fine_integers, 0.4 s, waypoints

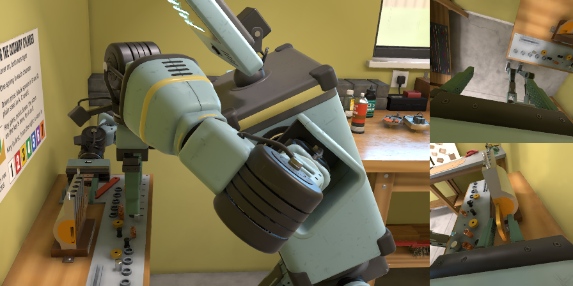R 501 -85 54, 1 91 -42, 100 -1 0, 26. L 352 307 267, 1 0 -100, 0 -100 0, 110. Base. Camera 310 1020 608, -12 -93 -34, -99 11 4
50134,-8493,5446,-15264,-15131,-9753,2585,35193,30655,26685,-31402,-18,-118,11000,0,0,0

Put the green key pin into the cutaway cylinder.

49086,-11142,12524,-16159,-16548,-8485,2585,35191,30655,26687,-31402,-19,-118,11000,1,-17,-1
